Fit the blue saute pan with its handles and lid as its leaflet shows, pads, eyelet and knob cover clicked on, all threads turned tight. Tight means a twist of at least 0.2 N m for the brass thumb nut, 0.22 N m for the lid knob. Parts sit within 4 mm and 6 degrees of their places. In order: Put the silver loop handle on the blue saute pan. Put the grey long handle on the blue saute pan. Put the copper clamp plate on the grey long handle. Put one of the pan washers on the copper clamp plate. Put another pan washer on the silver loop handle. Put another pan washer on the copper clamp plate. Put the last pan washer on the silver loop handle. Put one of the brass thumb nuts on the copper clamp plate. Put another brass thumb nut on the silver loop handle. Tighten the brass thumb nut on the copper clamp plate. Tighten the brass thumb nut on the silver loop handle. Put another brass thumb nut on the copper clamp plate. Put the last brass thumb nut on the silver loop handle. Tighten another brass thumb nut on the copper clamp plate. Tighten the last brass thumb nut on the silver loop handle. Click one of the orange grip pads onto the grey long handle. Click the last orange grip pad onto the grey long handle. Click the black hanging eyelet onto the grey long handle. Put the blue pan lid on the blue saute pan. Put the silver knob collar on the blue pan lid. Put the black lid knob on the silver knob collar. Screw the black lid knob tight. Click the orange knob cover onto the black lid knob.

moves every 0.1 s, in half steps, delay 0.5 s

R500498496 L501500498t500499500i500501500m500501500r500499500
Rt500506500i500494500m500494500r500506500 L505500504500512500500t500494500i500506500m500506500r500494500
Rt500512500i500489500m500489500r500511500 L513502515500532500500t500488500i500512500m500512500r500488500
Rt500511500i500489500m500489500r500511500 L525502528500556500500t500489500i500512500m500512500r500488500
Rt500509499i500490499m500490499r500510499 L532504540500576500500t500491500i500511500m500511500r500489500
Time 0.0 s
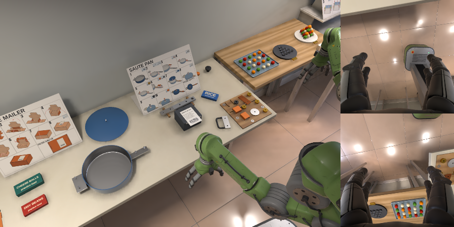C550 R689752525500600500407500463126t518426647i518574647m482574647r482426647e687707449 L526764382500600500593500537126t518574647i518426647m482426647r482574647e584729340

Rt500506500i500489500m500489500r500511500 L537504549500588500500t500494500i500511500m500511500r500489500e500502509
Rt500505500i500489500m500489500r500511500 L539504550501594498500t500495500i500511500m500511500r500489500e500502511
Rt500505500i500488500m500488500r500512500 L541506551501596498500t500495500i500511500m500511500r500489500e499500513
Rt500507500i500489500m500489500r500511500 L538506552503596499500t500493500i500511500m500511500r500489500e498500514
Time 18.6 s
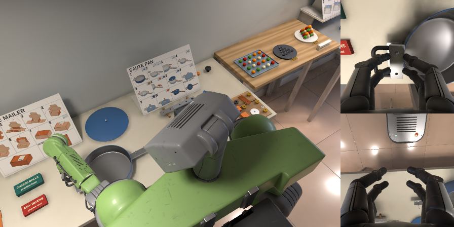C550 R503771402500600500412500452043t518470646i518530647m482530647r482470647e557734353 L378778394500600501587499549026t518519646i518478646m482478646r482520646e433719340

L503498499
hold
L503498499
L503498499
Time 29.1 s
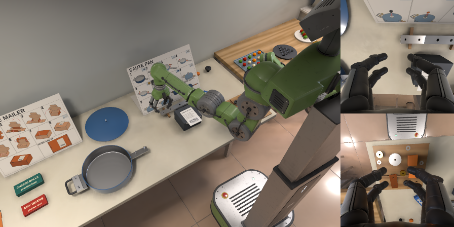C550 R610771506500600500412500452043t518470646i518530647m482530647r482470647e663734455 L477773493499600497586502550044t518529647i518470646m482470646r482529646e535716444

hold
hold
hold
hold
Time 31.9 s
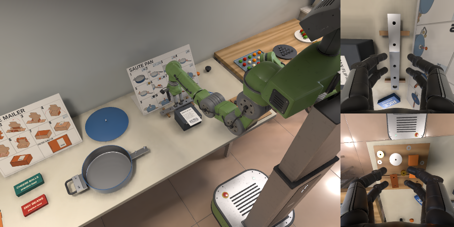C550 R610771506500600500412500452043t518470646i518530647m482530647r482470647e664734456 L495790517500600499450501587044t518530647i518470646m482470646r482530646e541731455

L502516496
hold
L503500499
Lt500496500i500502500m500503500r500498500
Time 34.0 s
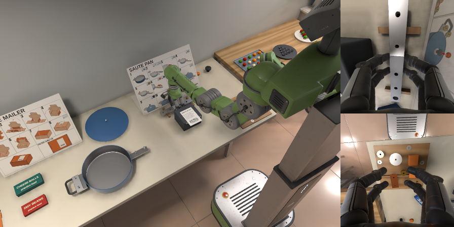C550 R610771506500600500412500452043t518470646i518530647m482530647r482470647e664734456 L497801516507599489450513586025t518519646i518479646m482479646r482519646e537729461

L503466499
L503478499
hold
hold
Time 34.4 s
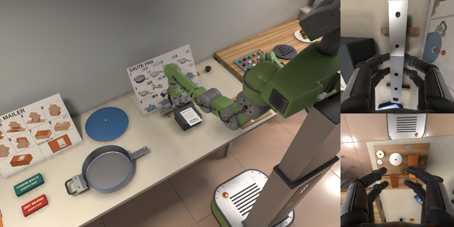C550 R610771506500600500412500452043t518470646i518530647m482530647r482470647e664734456 L497797516507599489450513586024t518519646i518479646m482479646r482519646e538729461

hold
L492468492499500502500
L480442485
L455436469499498502500
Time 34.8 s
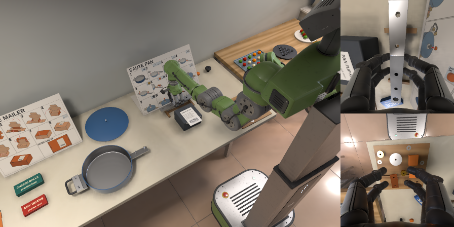C550 R610771506500600500412500452043t518470646i518530647m482530647r482470647e664734456 L497792516507599489450513586024t518519646i518479646m482479646r482519646e538727461

L431450452
L411466444499500502500
L405482439
L410494432
L414494427
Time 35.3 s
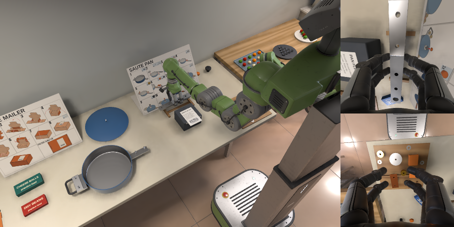C550 R610771506500600500412500452043t518470646i518530647m482530647r482470647e664734456 L495786515507599489450513586024t518519646i518479646m482479646r482519646e537724460

L424496419
L432494411500500504500
L444496403e478498455
L453496398
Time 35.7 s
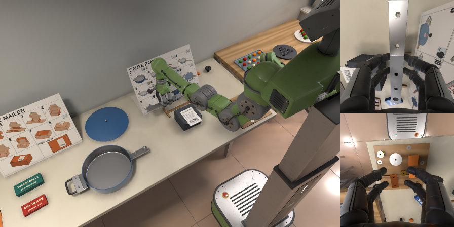C550 R610771506500600500412500452043t518470646i518530647m482530647r482470647e664734456 L478780504507599488450513585024t518519646i518479646m482479646r482519646e528719457

L463496394r500474488
L472500389
L476500391
L478504396498498504500
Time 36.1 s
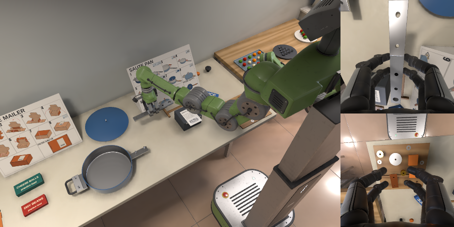C550 R610771506500600500412500452043t518470646i518530647m482530647r482470647e664734456 L461779488506599489450513585024t518519646i518479646m482479646r482519646e520717450

L483510418
L489516445
L497512472
hold
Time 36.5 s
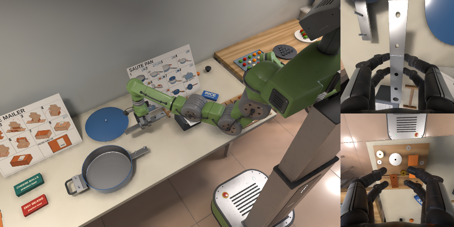C550 R610771506500600500412500452043t518470646i518530647m482530647r482470647e664734456 L452780466506599489450512586024t518519646i518479646m482479646r482519646e518718439

hold
hold
L503496499
hold
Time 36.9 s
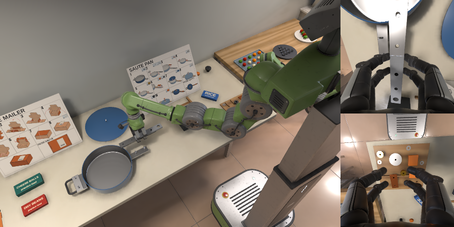C550 R610771505500600500412500452043t518470646i518530647m482530647r482470647e664734456 L447782448505599489449512585024t518519646i518479646m482479646r482519646e518721431

L512498497
L532500492499502502500
L551504488
L561504485500502500500
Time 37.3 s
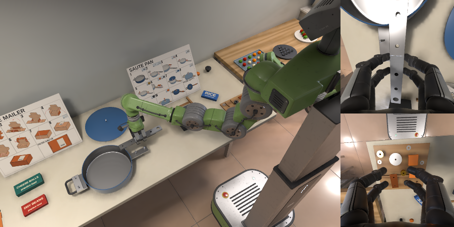C550 R610771506500600500412500452043t518470646i518530647m482530647r482470647e664734456 L447783447504599489449512585024t518519646i518479646m482480646r482519646e518721431

L561504485500502500500
L554504487500502500500
L537504490
L518500495500500500500
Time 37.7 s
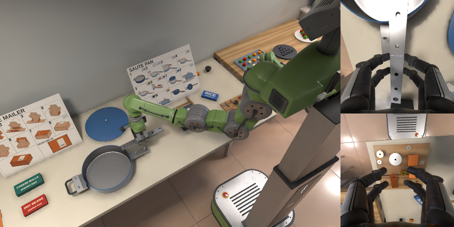C550 R610771506500600500412500452043t518470646i518530647m482530647r482470647e664734456 L451784446504599489449512585024t518519646i518479646m482480646r482519646e521723430

hold
hold
hold
L503504499
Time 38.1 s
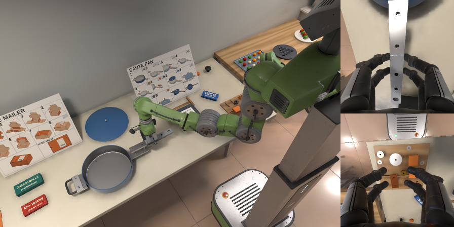C550 R610771506500600500412500452043t518470646i518530647m482530647r482470647e664734456 L462785443503599489450511586024t518519646i518479646m482480646r482519646e532728426

L504510500502500501500t500479491m500528488r500474489
L504514500
L503512499
L503506499
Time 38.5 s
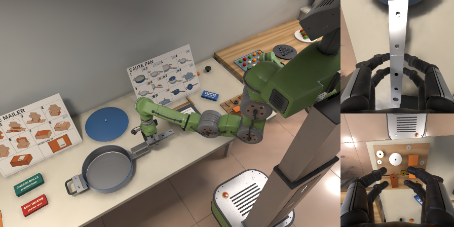C550 R610771506500600500412500452043t518470646i518530647m482530647r482470647e663734456 L463786443503599489450511586024t518519646i518479646m482480646r482519646e534728426

hold
hold
hold
hold
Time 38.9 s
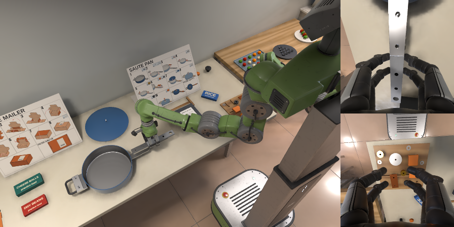C550 R610771506500600500412500452043t518470646i518530647m482530647r482470647e664734456 L463788443503599490450510586024t518519646i518479646m482479646r482520646e534729426

L503496499
L503500499
L503506499
L503512499
L503514499
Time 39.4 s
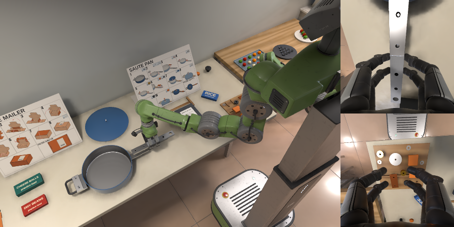C550 R610771506500600500412500452043t518470646i518530647m482530647r482470647e664734456 L463789443503599490451510586024t518520646i518480646m482480646r482520646e535730426

L503508499
hold
L503502499
hold
hold
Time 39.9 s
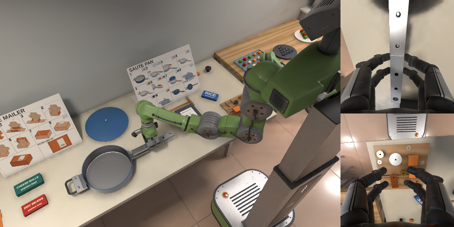C550 R610771506500600500412500452043t518470646i518530647m482530647r482470647e664734456 L463791443504599490451510586024t518520646i518480646m482480646r482520646e534731426

L502500501
L501498503
L500498500
L499494497
